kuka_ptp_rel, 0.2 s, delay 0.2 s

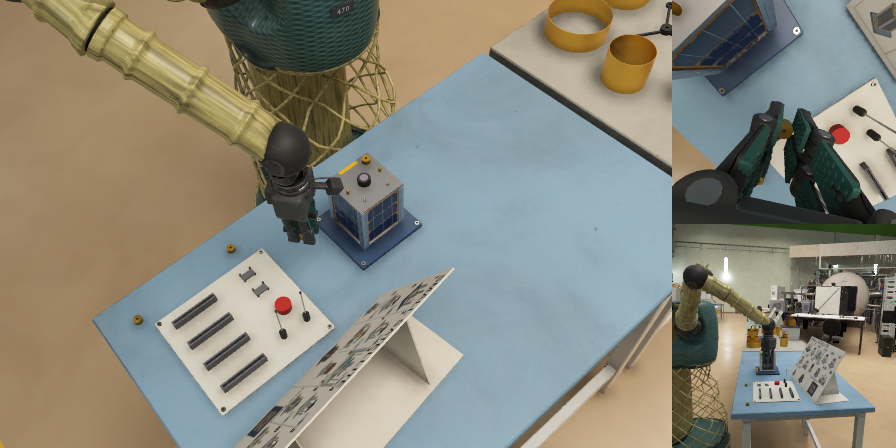R joints 147 45 19 118 -62 -56 -7, 638 -340 1000, 1 1 -100, 74 -68 0, 13. Torso joints 635. Base. Camera 1339 -562 2056, -53 22 -82, 49 87 -8

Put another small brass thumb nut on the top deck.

PTP_REL {A1 -1.35, A2 0.69, A3 4.28, A4 -0.46, A5 -0.05, A6 -3.18, A7 -15.09}
GRIP(0.3)
SET_torso({t1 1.3})
